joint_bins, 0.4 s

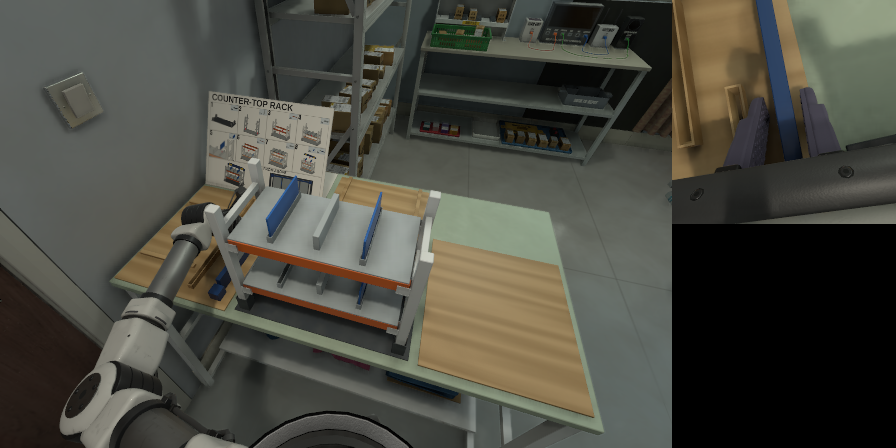R joints -68 63 82 79 100 55 16, 880 190 831, 56 -34 -76, -37 -92 14, 28. Torso joints 677. Base. Head -2 45. Camera 251 -3 1472, 71 -3 -70, -4 -100 0

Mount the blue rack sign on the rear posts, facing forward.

128 128 128 128 128 128 128 0 128 128 128 128 128 128
